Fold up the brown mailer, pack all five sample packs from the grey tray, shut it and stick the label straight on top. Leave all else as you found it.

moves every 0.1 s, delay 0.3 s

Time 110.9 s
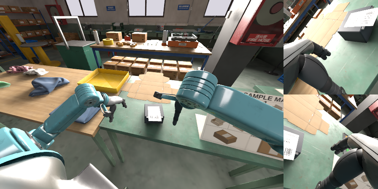C539 R534581317500600500550500586096t515488623i521606624m504606625e583552262 L462604336500600500449500414096t515512623i521394624m504394625e393592287 E530540

hold
E491499
E469496
E437492
E405487
E379484
E364482
E361482
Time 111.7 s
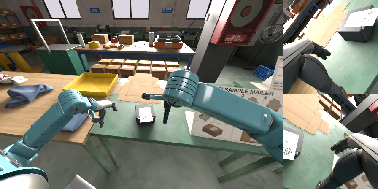C538 R519581323500600500535500594096t515488623i521606624m504606625e577553276 L444604329500600500464500407096t515512623i521394624m504394625e385593269 E521538

E372483
E394486
E427490
hold
hold
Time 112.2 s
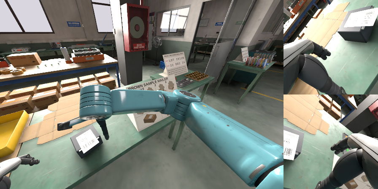C533 R451583315500600500465500594096t515488623i521606624m504606625e525555318 L390606271500600500535500406096t515512623i521394624m504394625e385595187 E480533

hold
hold
hold
hold
hold
R500498500e501490501 L500498500
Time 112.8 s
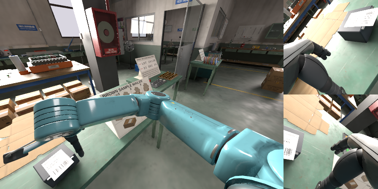C531 R435584305500600500448500585096t515488623i521606624m504606625e507555322 L384607250500600500552500415096t515512623i521394624m504394625e395595167 E469531

R500491499e505468503 L500491500e498488497
R501482499e508450501 L500482499e496476495
R501476499e508446498 L500476499e496470495
R500475500500500500500e507450496 L501476500e496470496
R500478501e506455495 L500479501e497471496
R500484501e505464496 L500485500e498476495
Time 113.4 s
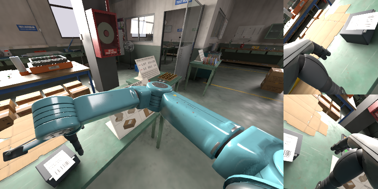C531 R434583306500600500448500585096t515488623i521606624m504606625e508548325 L383606252500600500552500415096t515512623i521394624m504394625e393595167 E469531

R500493501e503477497 L500493500e498485496
Re501491499
hold
hold
hold
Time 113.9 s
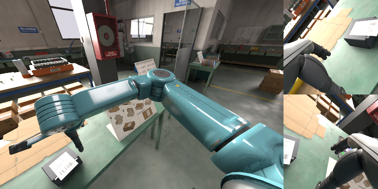C531 R432584309500600500448500585096t515488623i521606624m504606625e509536325 L381607255500600500552500415096t515512623i521394624m504394625e389591168 E469531

E501501
E514510
E541530
E573553
E595569
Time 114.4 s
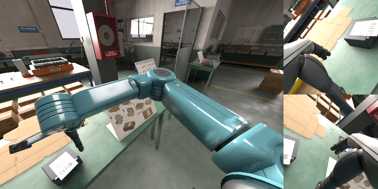C531 R433584310500600500448500585096t515488623i521606624m504606625e510535325 L382607255500600500552500414096t515512623i521394624m504394625e389590169 E469532

E599572
E582560
E551537
hold
hold
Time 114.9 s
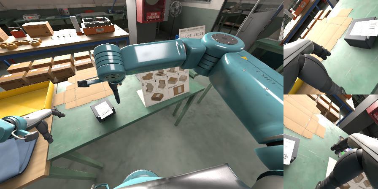C549 R471577330500600500487500599096t515488623i521606624m504606625e548529313 L402601301500600500512500401096t515512623i521394624m504394625e374584219 E493549

hold
hold
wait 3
B501498495
B502496488
B504494480
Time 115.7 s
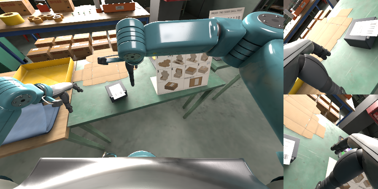C554 R484576334500600500500500600096t515488623i521606624m504606625e558527307 L412599314500600500500500400096t515512623i521394624m504394625e373582236 E500554

B506491473
B507488465
B508485458
B509483451
B510482446
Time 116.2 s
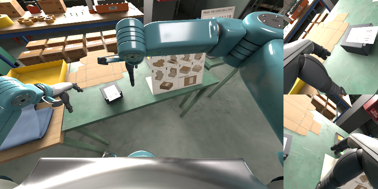C554 R484576334500600500500500600096t515488623i521606624m504606625e558527307 L412599314500600500500500400096t515512623i521394624m504394625e374582236 E500554

B511480440
B512478435
B512476431
B513475427
B514474424
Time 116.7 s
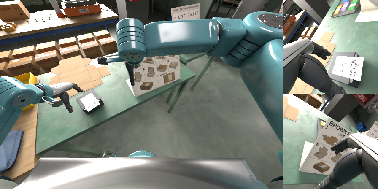C554 R484576334500600500500500600096t515488623i521606624m504606625e558527307 L412599314500600500500500400096t515512623i521394624m504394625e374582236 E500554

B514473422
B514472420
B514472419
B514472420
B514473421
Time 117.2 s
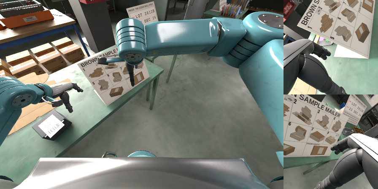C554 R484576334500600500500500600096t515488623i521606624m504606625e558527307 L412599314500600500500500400096t515512623i521394624m504394625e374582236 E500554

B514473422
B513474424
R500500500 B513475427
B512477431
B511478436
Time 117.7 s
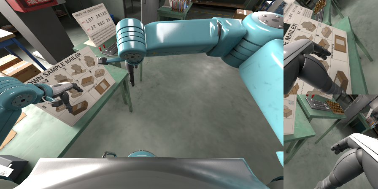C554 R484576334500600500500500600096t515488623i521606624m504606625e558527307 L412599314500600500500500400096t515512623i521394624m504394625e373582236 E500554

B511480441
B510482447
B509484453
B508486460
B507489467
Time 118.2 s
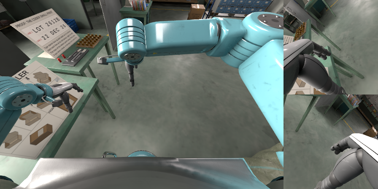C554 R484576334500600500500500600096t515488623i521606624m504606625e558527307 L412599314500600500500500400096t515512623i521394624m504394625e373582236 E500554

B505491474
B503494481
B502497489
hold
hold
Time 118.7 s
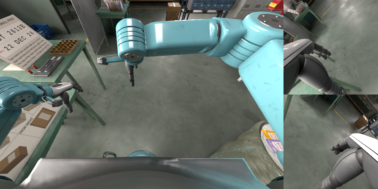C554 R484576334500600500500500600096t515488623i521606624m504606625e558527307 L412599314500600500500500400096t515512623i521394624m504394625e373582236 E500554

hold
hold
hold
hold
hold
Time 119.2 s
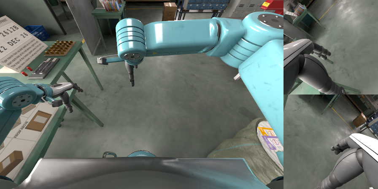C554 R484576334500600500500500600096t515488623i521606624m504606625e558527307 L412599314500600500500500400096t515512623i521394624m504394625e373582236 E500554

L501500502501500500500
L503500508504499500500
L506499518508497500500e501501506
L511498527513497500500e501500510
L516496534518498500500e502502512
L523493537522500499500e504503513
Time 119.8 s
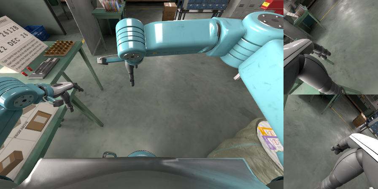C554 R484576334500600500500500600096t515488623i521606624m504606625e558527307 L413599315500600503500503400096t515512623i521394624m504394625e374583237 E500554

L530489536524502499500e505503514
L535487531525505499500e505502514
L539487524524509499500e504501513
L540487517521511499500e503501512
L536489510517511499500e503500510
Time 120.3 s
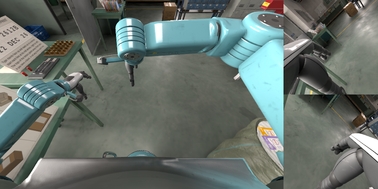C554 R484576334500600500500500600096t515488623i521606624m504606625e558527307 L423596334501594535502535406096t515512623i521394624m504394625e376584244 E500554

L528493504512509499500e501499507
L518496501507506500500e499499504
L507498500503503500500
hold
hold
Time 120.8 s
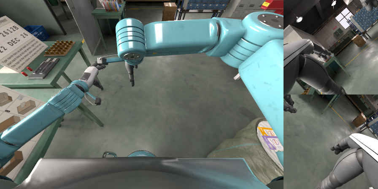C554 R484576334500600500500500600096t515488623i521606624m504606625e558527307 L442589343510576564489565425096t515512623i521394624m504394625e377584250 E500554

L500501500
hold
R499501499499500501500
R495504495496501505500
R490508489492502510500e504509501
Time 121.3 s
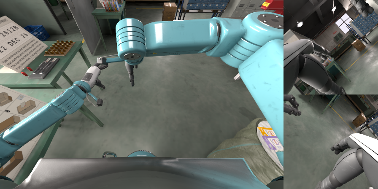C554 R484576334500600500500500600096t515488623i521606624m504606625e558527307 L444588343512575566487567427096t515512623i521394624m504394625e377584251 E500554

R485511482487503515500e507513501
R480511476482505521500e510515500
R476509469477507526500e513521499 L500499500
R473503464472510530500e516527499
R471495462466514533500e518531497
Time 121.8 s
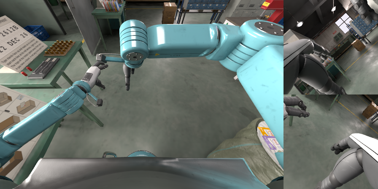C554 R478579327482597486502515599096t515488623i521606624m504606625e559530307 L444588343512575565487567427096t515512623i521394624m504394625e377584251 E500554

R472484462459517536500e520534494
R476471466453520537500e522536491
R483460474447522537500e523539488
R492451487442524537500e525540484
R504447501436524536500e526541479
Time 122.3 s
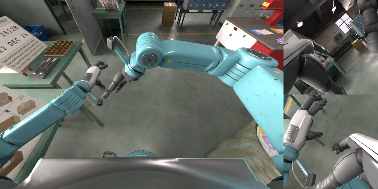C554 R461574306427546450498571570096t515488623i521606624m504606625e568545306 L444589343512575566487567427096t515512623i521394624m504394625e377584251 E500554

R517447517432523535500e526540475
R530453532429522534500e526538471
R543465544428520534500
R553480551428519535500
R561497553430517536500
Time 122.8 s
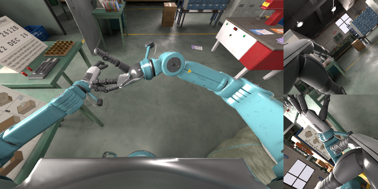C554 R462544308414449498451584477096t515488623i521606624m504606625e581565297 L444588343512575566487567427096t515512623i521394624m504394625e377584251 E500554

R566513551433516537500
R568527545436516537500e521521462
R567538537441516536500e521514464
R564545527447516535500e519511465
R559549517452517533500e516508466
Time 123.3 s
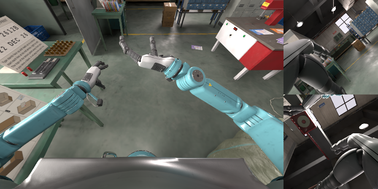C554 R495541339463470588414475455096t515488623i521606624m504606625e594581278 L444589343512575565487567427096t515512623i521394624m504394625e377584251 E500554

R554550508457518530500e515505470
R548547500463518527500e513502473
R540543495469516523500e511500477
R533537492474515519500e509498481
R527531491479513515500e508498485
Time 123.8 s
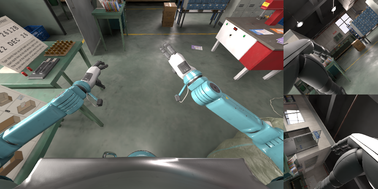C554 R528569349488544589449420532096t515488623i521606624m504606625e605585260 L444588343512575565487567427096t515512623i521394624m504394625e377584251 E500554

R520523491484511511500e506498489
R514516493489508507500
R507508496495504503500
R502503499498501501500
hold
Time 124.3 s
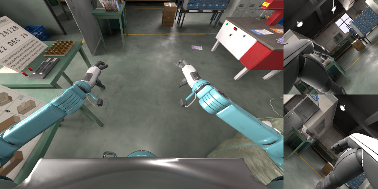C554 R543587343489573568485431571096t515488623i521606624m504606625e610585250 L444589343512575566487567427096t515512623i521394624m504394625e377584251 E500554

hold
R500500500
Le502504498
Le510515492
Le520525487
